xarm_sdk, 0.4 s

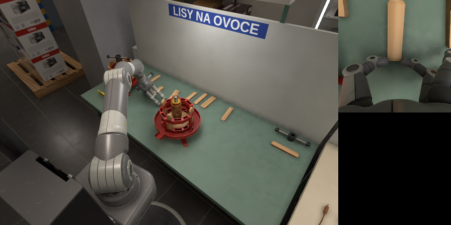R 754 382 12, 25 -5 -97, -21 -98 0, 28, tips 0 -28 158, 30 125 157, 0 24 161, -30 125 156. Base. Camera -100 -361 926, 59 41 -70, 51 -86 -7
arm.set_servo_cartesian([753.8, 382.5, 12.1, -179.9, -14.8, -12.4])
arm.set_gripper_position(156)
arm.move_thumb(0.0, -27.5, 158.5)
arm.move_index(30.3, 124.5, 157.0)
arm.move_middle(0.0, 23.6, 161.1)
arm.move_ring(-30.3, 125.1, 156.4)
base.move(0.0, 0.0, 0.0)

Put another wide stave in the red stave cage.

arm.set_servo_cartesian([746.4, 380.9, 11.5, -180.0, -13.8, -12.4])
arm.set_gripper_position(72)
arm.move_thumb(0.0, -24.8, 157.4)
arm.move_index(30.3, 113.5, 165.6)
arm.move_middle(0.0, 19.1, 158.5)
arm.move_ring(-30.3, 113.7, 165.1)
